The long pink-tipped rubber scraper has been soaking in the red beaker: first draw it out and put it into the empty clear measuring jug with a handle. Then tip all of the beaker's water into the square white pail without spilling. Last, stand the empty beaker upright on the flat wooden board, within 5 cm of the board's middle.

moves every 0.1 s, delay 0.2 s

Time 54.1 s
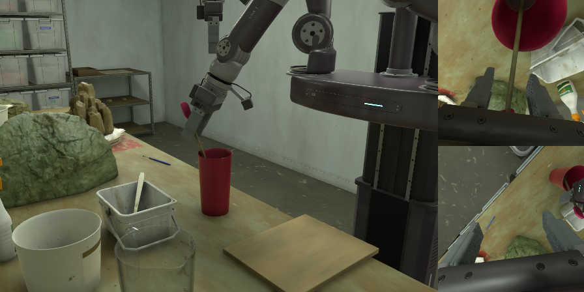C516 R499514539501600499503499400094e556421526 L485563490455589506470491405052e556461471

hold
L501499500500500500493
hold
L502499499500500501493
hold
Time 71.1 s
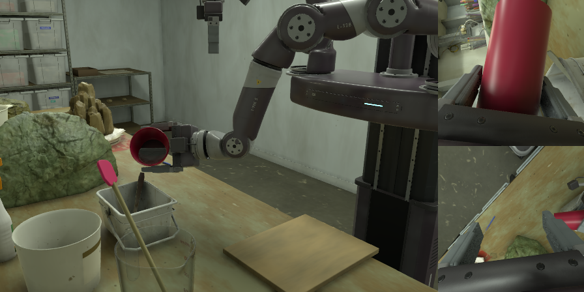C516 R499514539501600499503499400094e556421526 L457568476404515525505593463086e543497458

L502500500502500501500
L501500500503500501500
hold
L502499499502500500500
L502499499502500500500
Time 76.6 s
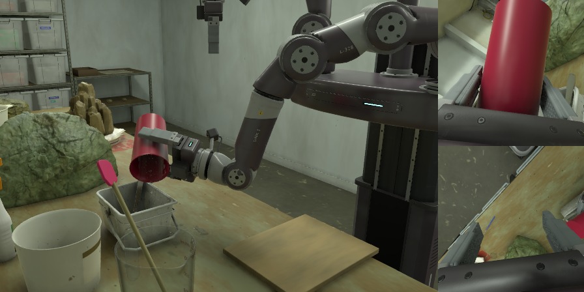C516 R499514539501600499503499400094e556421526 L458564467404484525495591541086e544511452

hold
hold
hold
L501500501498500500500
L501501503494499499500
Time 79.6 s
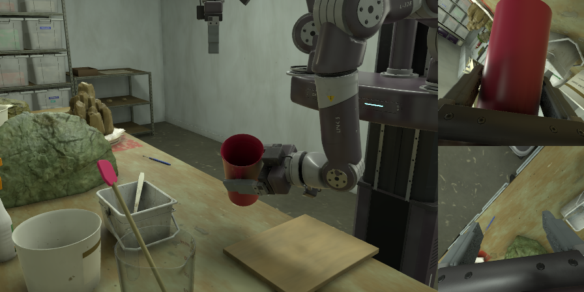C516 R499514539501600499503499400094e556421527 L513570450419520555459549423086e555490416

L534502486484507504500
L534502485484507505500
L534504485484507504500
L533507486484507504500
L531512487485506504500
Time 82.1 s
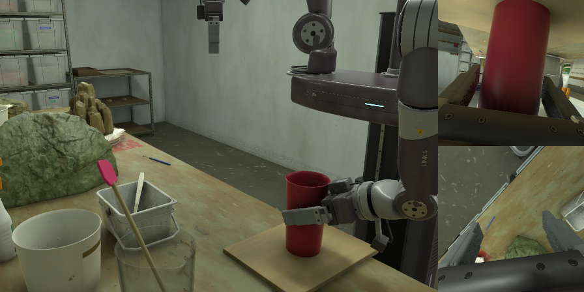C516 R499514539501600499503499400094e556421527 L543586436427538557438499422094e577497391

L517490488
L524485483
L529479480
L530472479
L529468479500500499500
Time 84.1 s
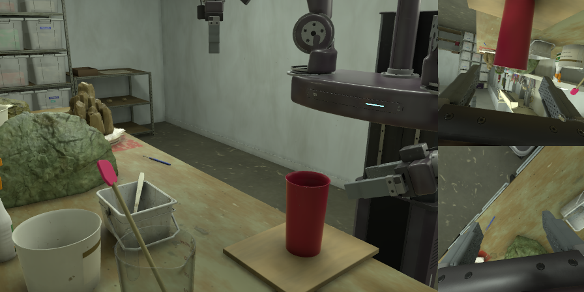C516 R499514539501600499503499400094e556421527 L566564419427539557438499421094e608473381

hold
hold
hold
hold
hold
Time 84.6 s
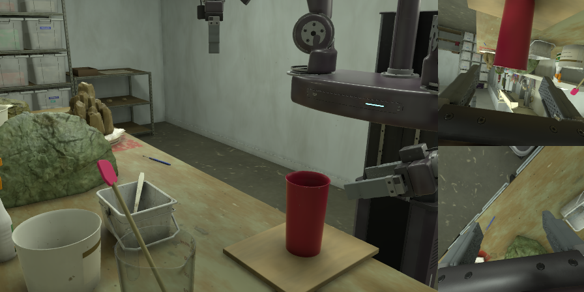C516 R499514539501600499503499400094e556421527 L566564419427539557438499421094e607473381

hold
hold
hold
hold
hold
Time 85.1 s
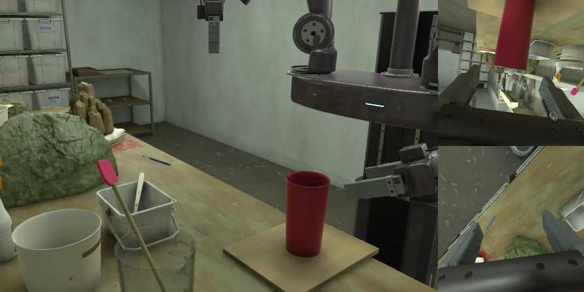C516 R499514539501600499503499400094e556421527 L566564419427539557438499421094e607473381

hold
hold
hold
hold
hold
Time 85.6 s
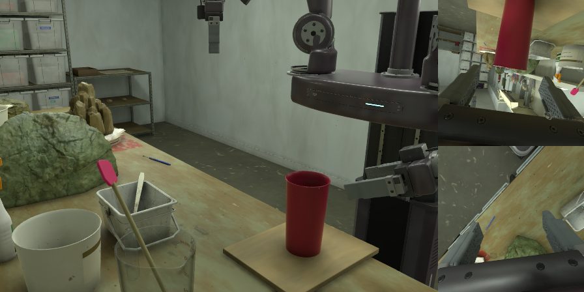C516 R499514539501600499503499400094e556421527 L566564419427539557438499421094e607473381

hold
hold
hold
hold
hold
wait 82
done
